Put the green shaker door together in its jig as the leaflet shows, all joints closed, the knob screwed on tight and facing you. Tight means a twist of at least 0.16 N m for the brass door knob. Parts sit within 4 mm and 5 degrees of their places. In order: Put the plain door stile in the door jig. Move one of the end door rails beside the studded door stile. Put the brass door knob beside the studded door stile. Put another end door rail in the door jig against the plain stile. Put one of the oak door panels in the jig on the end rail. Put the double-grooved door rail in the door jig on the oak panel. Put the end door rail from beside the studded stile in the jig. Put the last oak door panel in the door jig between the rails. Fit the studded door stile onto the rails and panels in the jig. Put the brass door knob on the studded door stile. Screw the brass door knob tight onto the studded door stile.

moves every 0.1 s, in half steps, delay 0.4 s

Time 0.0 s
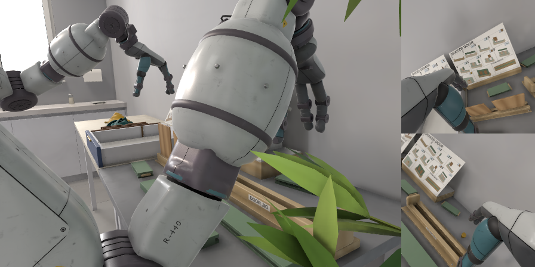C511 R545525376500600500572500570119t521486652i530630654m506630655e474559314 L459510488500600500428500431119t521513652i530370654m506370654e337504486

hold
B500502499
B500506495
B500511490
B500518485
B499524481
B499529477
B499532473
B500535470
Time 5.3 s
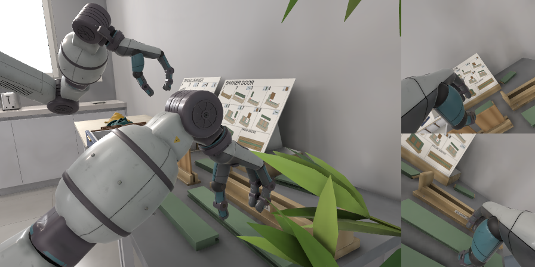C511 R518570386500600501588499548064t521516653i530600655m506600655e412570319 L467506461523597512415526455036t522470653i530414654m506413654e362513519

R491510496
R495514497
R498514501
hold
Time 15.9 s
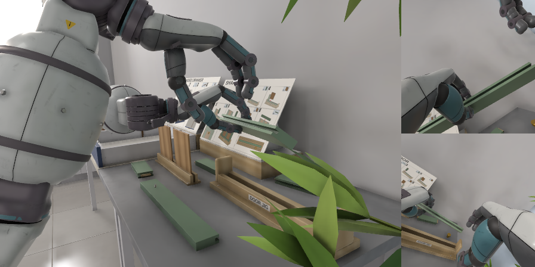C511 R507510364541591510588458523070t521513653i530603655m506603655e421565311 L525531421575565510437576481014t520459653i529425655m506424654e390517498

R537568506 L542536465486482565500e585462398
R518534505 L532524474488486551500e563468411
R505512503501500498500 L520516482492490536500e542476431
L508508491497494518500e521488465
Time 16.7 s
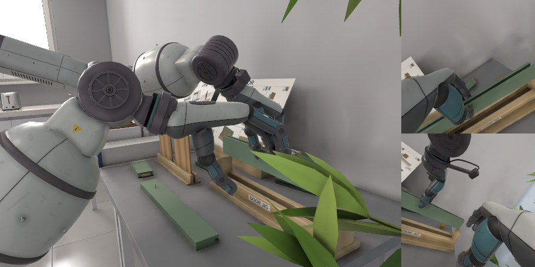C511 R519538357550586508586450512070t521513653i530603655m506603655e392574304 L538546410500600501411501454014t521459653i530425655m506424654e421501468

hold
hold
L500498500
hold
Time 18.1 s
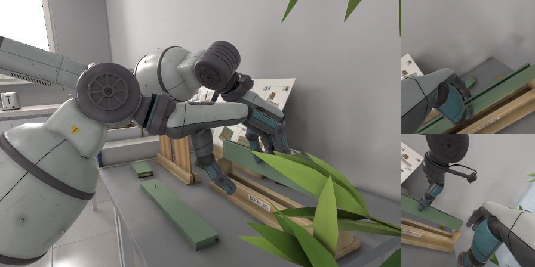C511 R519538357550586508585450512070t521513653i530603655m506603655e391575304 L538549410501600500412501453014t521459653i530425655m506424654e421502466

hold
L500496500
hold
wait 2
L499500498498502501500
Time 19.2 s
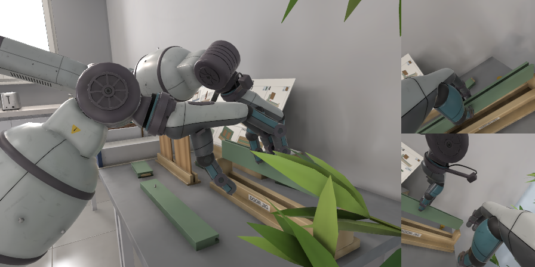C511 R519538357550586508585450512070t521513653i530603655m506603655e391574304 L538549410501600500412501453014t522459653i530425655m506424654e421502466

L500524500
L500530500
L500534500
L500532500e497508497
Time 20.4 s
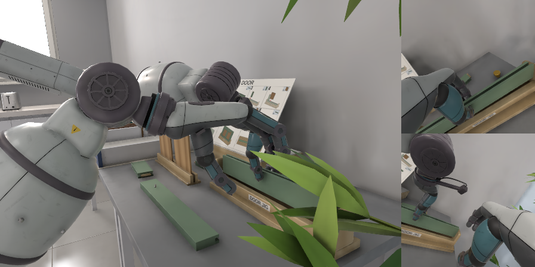C511 R519538357550586508585450512070t521513653i530603655m506603655e391574304 L538560410501600498411500454014t522459653i530425655m506424654e419507465

L498508501t503478492
L498508501
L500510500
L500512500
L500512500
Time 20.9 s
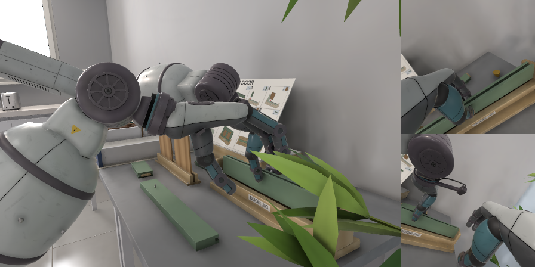C511 R519538357550586508585450512070t521513653i530603655m506603655e391574304 L538561410501600499411500455014t522459653i530425655m506424654e419508465

L498512501
L500512500
L500510500
L500510500
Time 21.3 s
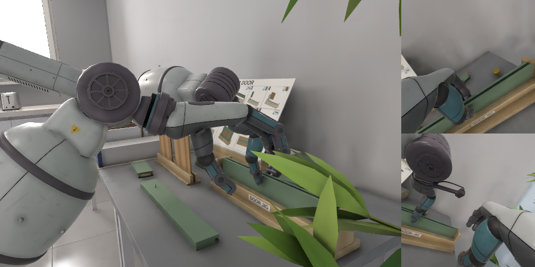C511 R519538357550586508585450512070t521513653i530603655m506603655e391574304 L538563410501600499411501455014t521459653i530425655m506424654e419509465

L498510501
L498512501
L500510500
L500506500
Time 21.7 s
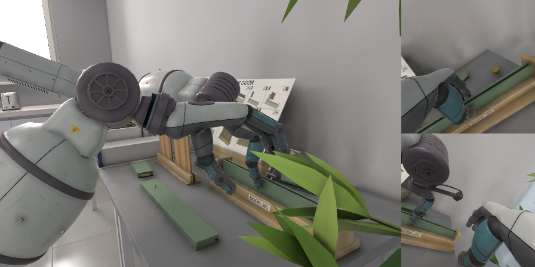C511 R519538357550586508585450512070t521513653i530603655m506603655e391574304 L538566410501600499411501455014t521459653i530425655m506424654e418510464

hold
hold
L500502500
hold
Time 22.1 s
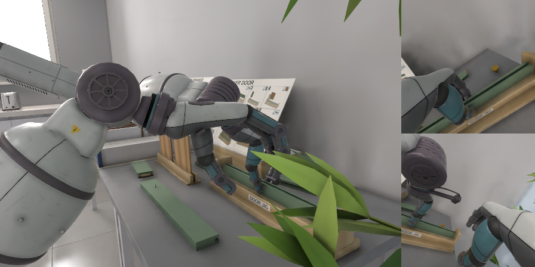C511 R519538357550586508585450512070t521513653i530603655m506603655e391574304 L538568410501600499411501455014t521459653i530425655m506424654e418511464

hold
L500504500
hold
L500504500
hold
hold
L500500500
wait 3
Lt502484495i499512496m500504499
Lt501495499i500504499m500501500
Lt500501500i500499500m500499500
hold
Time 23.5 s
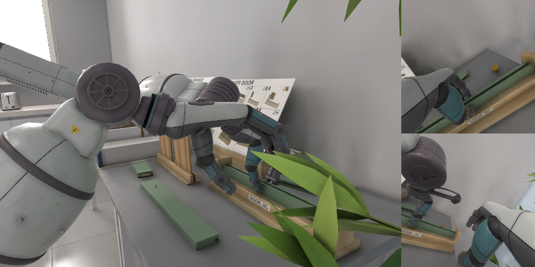C511 R519538357550586508585450512070t521513653i530603655m506603655e391574304 L538568410501600499411501455014t521459653i530425655m506424654e418511464

Li500499500m500499500
Lt500501500m500499500
Lt500503500i500497500m500497500
Lt500507500i500492500m500493500
Lt500508500i500491499m500492500
Li500494499
Li500498500
hold
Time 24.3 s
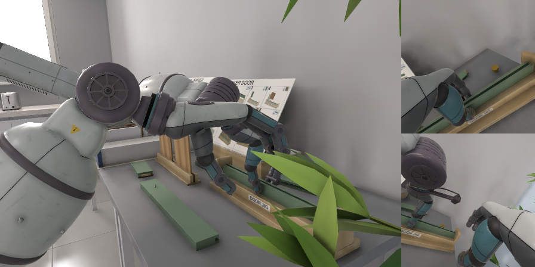C511 R519538357550586508585450512070t521513653i530603655m506603655e391574304 L538569410501600499411501455022t521463653i530421655m506421654e418511464

L500496500
L500476500
L495454506t500502500i500498500m500498500
L475438522501500498500
L452436543503500495500e471486571
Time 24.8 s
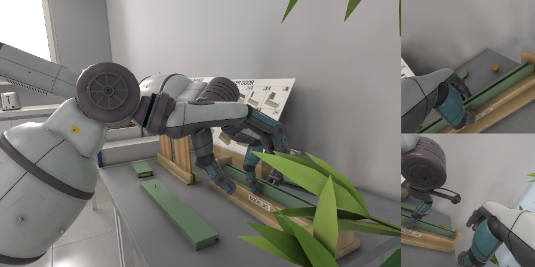C511 R519538357550586508585450512070t521513653i530603655m506603655e391574304 L538568410501600499411501455036t521470653i530413654m506414654e418511464

L425440566504500493500e450490598
R502500506498500501500t500501500i500499500 L409444581504500493500e435492611
R513502523497496503500 L399450588504500493500e422496612
R528506546493492506500 L399450588506500492500e417492608
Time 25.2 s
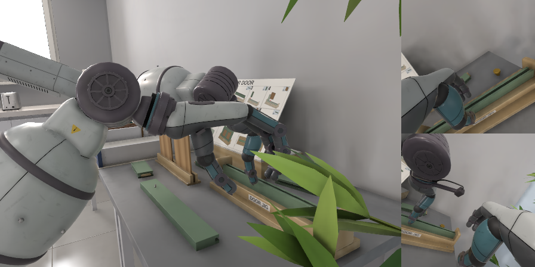C511 R519538357550586508585450512070t521513653i530603655m506603655e391574304 L536561411502600500411502455039t521471653i530412655m506412654e417509467

R547510574491488511500 L401450587506500492500e415486600
R561514593489484514500 L401450587507500494500e411484595
R569518607488482516500 L399452588505498494500e406482590
R571520615488480516500 L399450588504498493500e400478586
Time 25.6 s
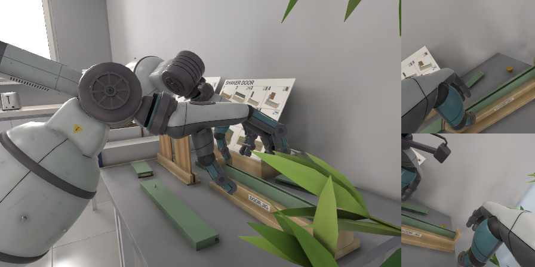C511 R520538359549587508586450514069t521513653i530603655m506603655e393574305 L520549426509600503411509455040t521472653i530412655m506412654e405508489

R572522617488480516500 L397448589506498492500e395472583
R571526615488480516500 L397448589507500494500e390470578
R571532615488480516500 L399448588507500494500e383466572
R571534615488478516500 L399448588506500492500e375460566
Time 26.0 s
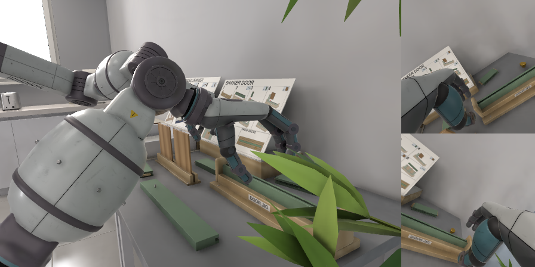C511 R531541376541591506588459526069t521513653i530603655m506603655e410570313 L500538443515599507412517455040t521472653i530412655m506412654e386505508

R569540615488480516500 L399450588506498492500e367456560
R569546613487480514500 L398450586504498493500e361452553
R567548614489480514500e581426557 L398448586504500493500e355448545
R566552610489480514500e582418553 L398448586506500492500e344442537
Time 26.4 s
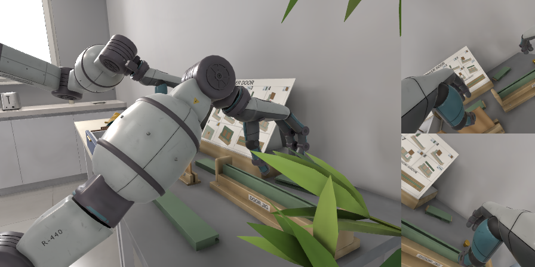C511 R545547399529596502587473541069t521513653i530603655m506603655e430562327 L480528460522597511414524456040t521472653i530412655m506412654e364499524

R564550598491482513500e581410549 L398450586506500492500e339436526
R556544590493484510500e564414562 L400450586506498492500e333428513
R543534569496488507500e542430559 L405454582504498493500
R528524552497490505500e524452553 L415456573504500493500
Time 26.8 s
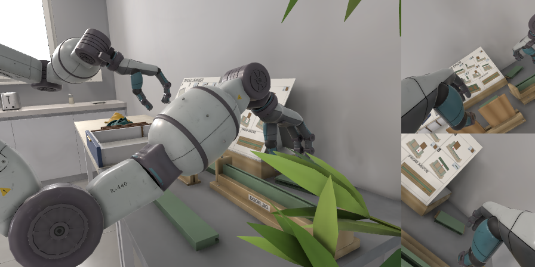C511 R556554419520598496583485553069t521513653i530603655m506603655e447548341 L462518476527595514416531456040t521472653i530412655m506412654e336490535

R516514527 L433464557502500493500
R505508511 L453474539503500495500
L477486519
R502500499502500499500
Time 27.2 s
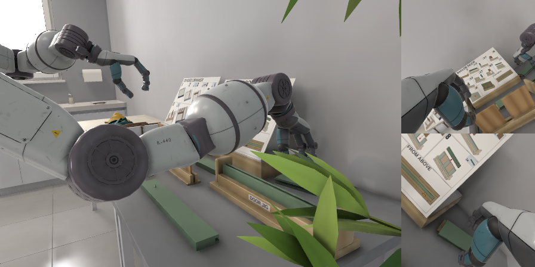C511 R569565440510599490577499564069t521513653i530603655m506603655e460531353 L440507495534592519418539457040t521472653i530412655m506412654e304477538

hold
hold
hold
hold
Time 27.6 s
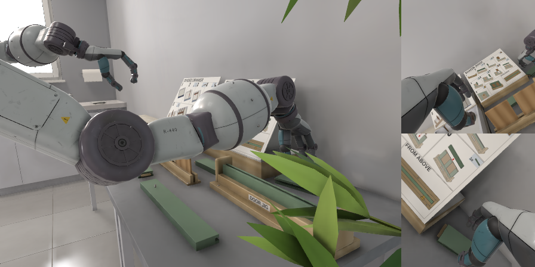C511 R571566443510599489575500566069t521513653i530603655m506603655e462527357 L430501504537590521420543458040t521472653i530412655m506412654e285467535

hold
hold
hold
R502502501
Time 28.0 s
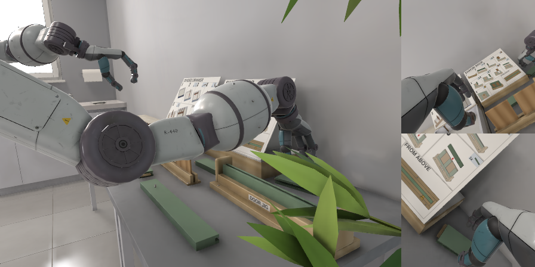C511 R571567443509599490575500566069t521513653i530603655m506603655e462528357 L430501504537591521420542458040t521472653i530412655m506412654e285467535

hold
hold
hold
R498518499
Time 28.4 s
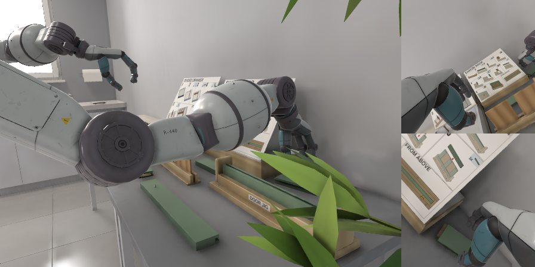C511 R571566443509599490575500566069t521513653i530603655m506603655e462528357 L430501504537591521420542458040t521472653i530412655m506412654e285467535

R498536499
R496548499
R498540501
R498538501
R500534500
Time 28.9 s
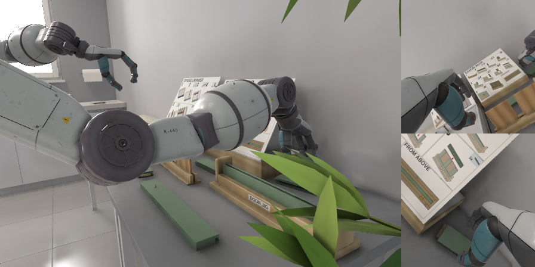C511 R571567443510599490575500566069t521513653i530603655m506603655e462528357 L430501504537591521420542458040t521472653i530412655m506412654e285467535

R500522500
hold
R500502500
Rt500502500i500499500m500498500
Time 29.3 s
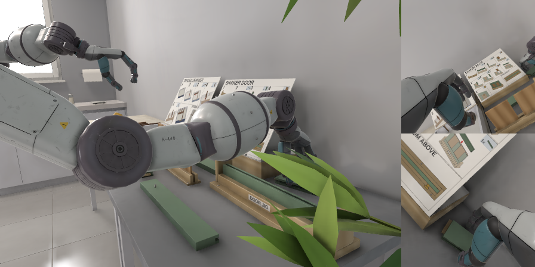C511 R571576443509599490575500566069t521513653i530603655m506603655e460530358 L430501504537591521420542458040t521472653i530412655m506412654e285467535

Rt500505500i500496500m500495500
Rm500495500
Rt500504500i500496500m500495500
Rt500504500i500495500m500495500
Rt500504500m500495500
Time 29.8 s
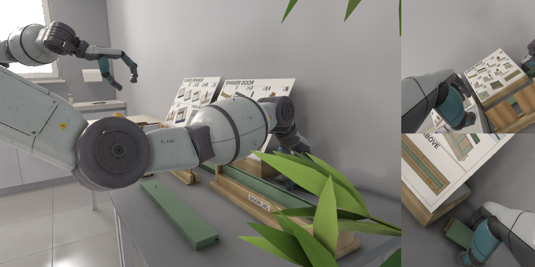C511 R571579443510599490575499566068t521514653i530602655m506603655e460530358 L430501504537591521420542458040t521472653i530412655m506412654e285467535

Rt500504500i500495500m500495500
Rt500504500i500494500m500499500
Rt500499500
Ri500494500
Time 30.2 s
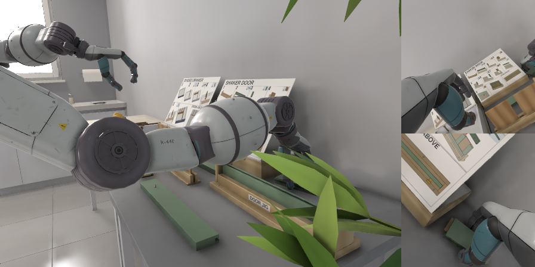C511 R571579443510599490575499566058t521519653i530599655m506596655e459530358 L430501504537591521420542458040t521472653i530412655m506412654e285467535

Rt500501500i500498500
Rt500507499i500496499m500497499
Rt501514498i500492498m500495498
Rt501517497i500489498m500494498
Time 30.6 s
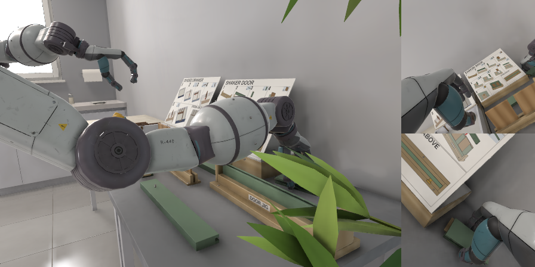C511 R571578443510599490575499566053t522521654i530594655m506594655e459530358 L430501504537591521420542458040t521472653i530412655m506412654e285467535

hold
Rm500494499
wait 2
R499476498
R496448495
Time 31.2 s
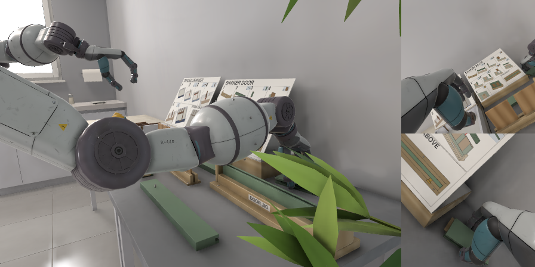C511 R571579443510599490575499566050t522522653i530593655m506593654e459530358 L430501504537591521420542458040t521472653i530412655m506412654e285467535

R487422483502500501500
R471420465502502501500e504512449
R446436437503506503500e492536417
R427448415503508503500
R414460400504508505500
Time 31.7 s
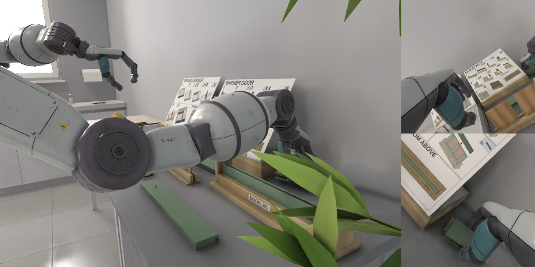C511 R570574442510599490575499566050t522523653i530593655m506593654e460530357 L430501504537591521420542458040t521472653i530412655m506412654e285467535

R413458396504508505500
R413462396502508506500
R413472394502508506500
R414486392504510507500
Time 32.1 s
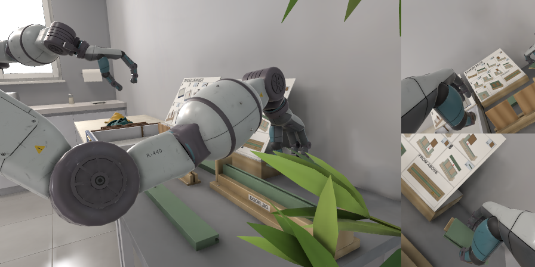C511 R559560429509599492578498563050t522523653i530593655m506593654e458537342 L430501504537591520420542458040t521472653i530412655m506412654e285467535

R419500386504512507500
R424522383504512507500
R431536385504512507500
R437548391504512507500
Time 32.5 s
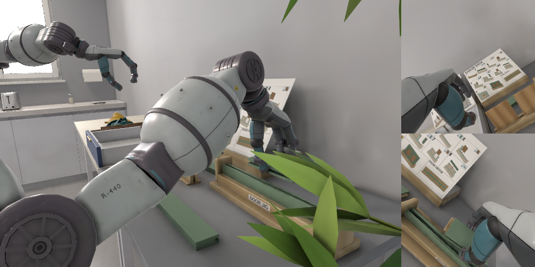C511 R543553411507600495581497559050t522522653i530593655m506593654e449547322 L430501504537591520420542458040t521472653i530412655m506412654e285467535

R444550402504510507500
R460558428502508506500
R476562455
R489562482
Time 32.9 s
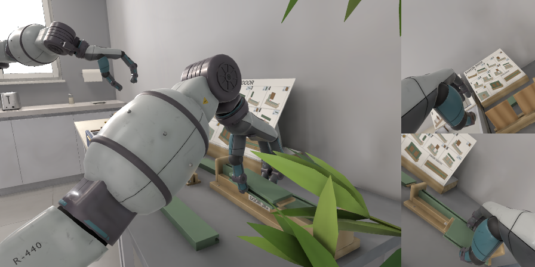C511 R526557386503600499586498552050t522522653i530593655m506593654e435556302 L430501504537591520420542458040t521472653i530412655m506412654e285467535

R496554493
R500534500
hold
hold
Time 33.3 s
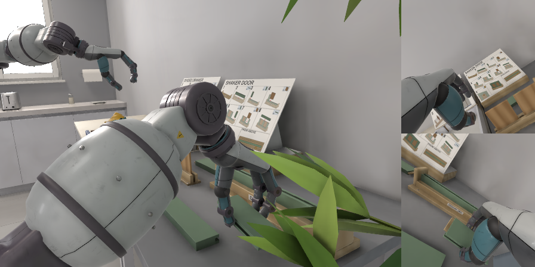C511 R519567374501600501588499548050t522522653i530593655m506593654e421560289 L430501504537591521420542458040t521472653i530412655m506412654e285467535

hold
hold
hold
hold
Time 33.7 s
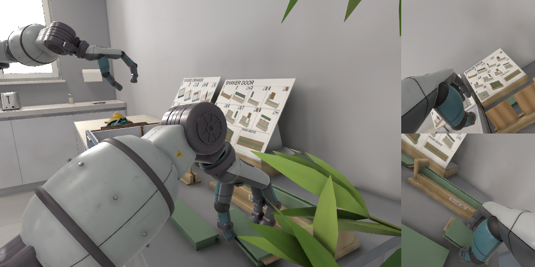C511 R519574373500600500588499548050t522522653i530593655m506593654e417561288 L430501504537591521420542458040t521472653i530412655m506412654e285467535

hold
R498498501
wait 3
R502502499
R502506499
R499510498
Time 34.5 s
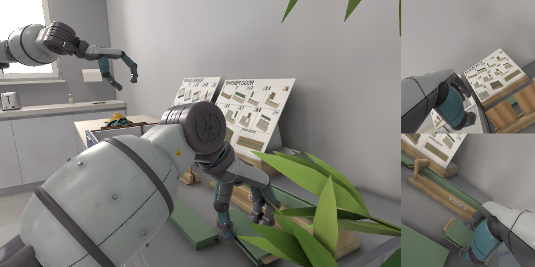C511 R518574373501600500588499548050t522522653i530593655m506593654e417561288 L430501504537591521420542458040t521472653i530412655m506412654e285467535

R499512498
R500510500
R500510500501502502500
R500512500
R502512499
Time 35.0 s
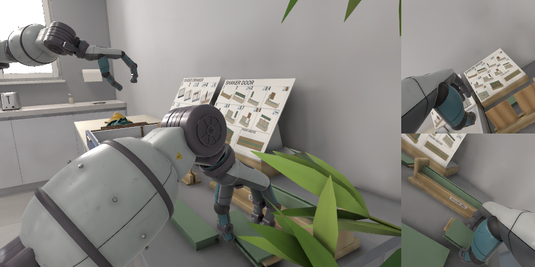C511 R519575373500600500588500548050t522522653i530593655m506593654e417561288 L430501504537591521420542458040t521472653i530412655m506412654e285467535

R502510499
Rt499515498
hold
hold
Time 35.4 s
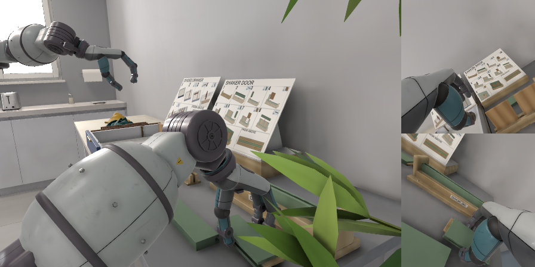C511 R519577373500600500588500547050t522522653i530593655m506593654e416562288 L430501504537591521420542458040t521472653i530412655m506412654e285467535

Rt500512498i500493499m501496499
Rt500504500i500498500m500499500
Rt501500500i500501500m500501500
Rt501500500
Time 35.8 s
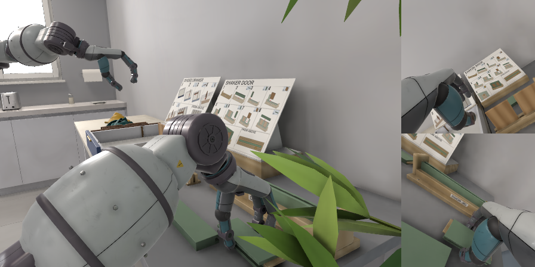C511 R519578372500600500588500547050t521522653i530592655m506593654e416562288 L430501504537591521420542458040t521472653i530412655m506412654e285467535

Rt501500500i500501500m500501500
Rt500499500i500501500m500501500
Rt500497500i500503500m500503500
Rt500493500i500507500m500506500
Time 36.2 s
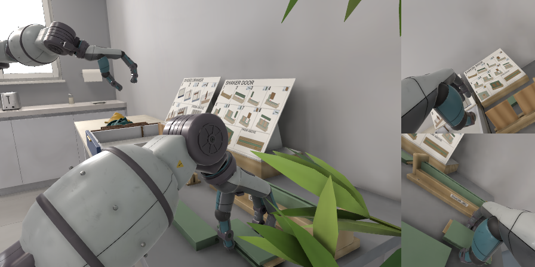C511 R519579372500600500588500547053t521521653i530594655m506594654e416562288 L430501504537591521420542458040t521472653i530412655m506412654e285467535

Rt500493500i500508500m500507500
Rt500496500
Ri500502500
hold
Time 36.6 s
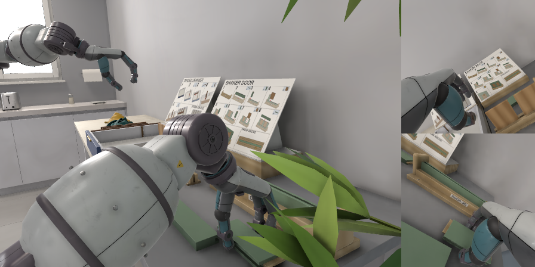C511 R519578372500600501588500547057t521519653i530596655m506596655e416562288 L430501504537591521420542458040t521472653i530412655m506412654e285467535

R500496500
R500472500
R504444501t500503500i500499500m500498500
R522422504t500506500i500495500m500495500
R543416510t500509500i500492500m500492500
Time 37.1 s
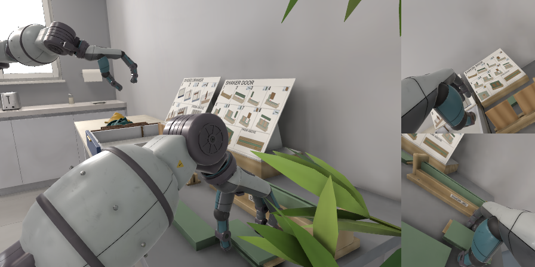C511 R519578372500600501588500547069t521513653i530603655m506602654e416562288 L430501504537591521420542458040t521472653i530412655m506412654e285467535

R572410518500500500500t500510500i500490500m500494500
R597410526t500503500i500495500m500495500
R620422532t500503500i500496500m500495500
R629446535t500499500m500499500
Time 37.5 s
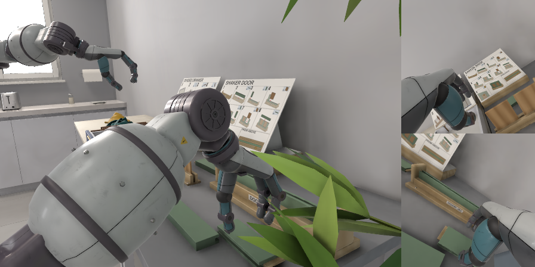C511 R520569373500600501588500547064t521516653i530601655m506600655e420560289 L430501504537591521420542458040t521472653i530412655m506412654e285467535

R633490534t500505499i500495499m500499499
R633532534t500502500i500499500m500499500
R620566532501500498500t500503500i500498500
R604576528t500507499i500495499m500496500
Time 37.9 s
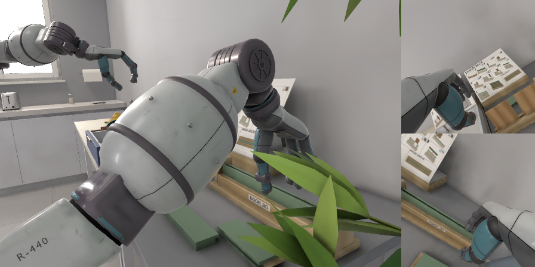C511 R541551378499600500588500547048t521523653i530592655m506592654e440551298 L430501504537591521420542458040t521472653i530412655m506412654e285467535

R577568521t500499500i500501500m500499500
R554550515t500498500
R527526507
R509512502m500501500
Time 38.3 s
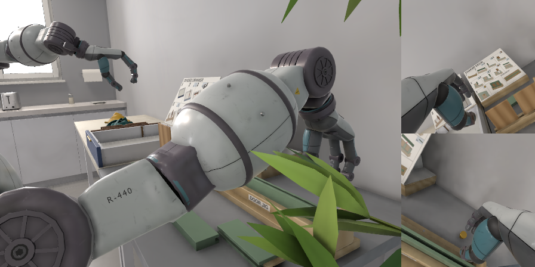C511 R567557385498600500588502547043t522526653i530589655m506591654e454541312 L430501504537591521420542458040t521472653i530412655m506412654e285467535

hold
hold
hold
hold
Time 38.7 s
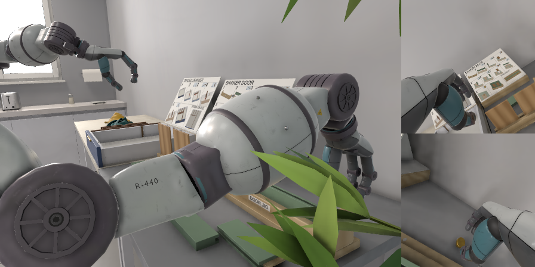C511 R577565388499600501588501547043t521526653i530590655m506590654e459537320 L430501504537591521420542458040t521472653i530412655m506412654e285467535

hold
R499516502
R497532505499500498500
R497542505
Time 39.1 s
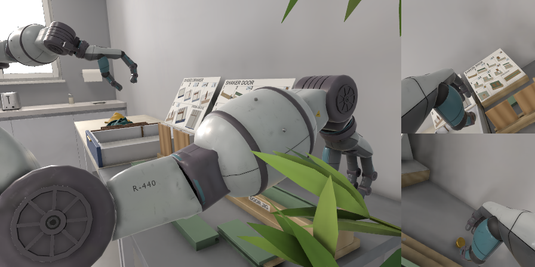C511 R577566388500600501588500547044t521526653i530590655m506590654e458538319 L430501504537591521420542458040t521472653i530412655m506412654e285467535

R499538502
R501534502
R500530500
R500518500
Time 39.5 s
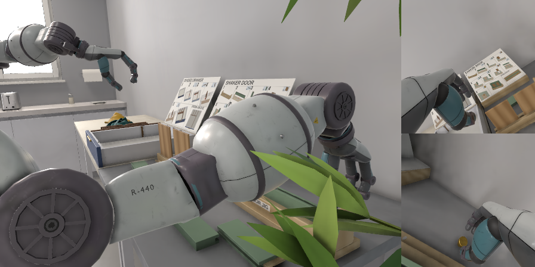C511 R576570388501600501588499547044t521526653i530590655m506590654e457539320 L430501504537591521420542458040t521472653i530412655m506412654e285467535

hold
hold
Rt500501500i500498500m500499500
R500502500t500504500i500495500m500495500
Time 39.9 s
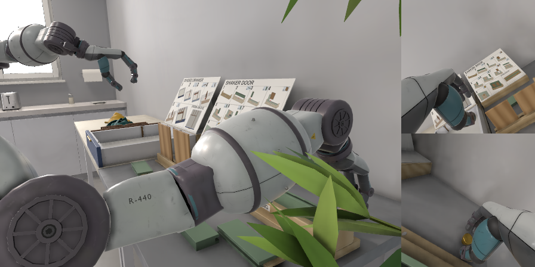C511 R576576388501600500588499547044t521526653i530590655m506590654e456540320 L430501504537591521420542458040t521472653i530412655m506412654e285467535

Ri500495500
Rt500504500i500495500m500495500
Rt500503500i500495500m500495500
Rt500503500i500495500m500495500
Rt500503500i500495500m500495500
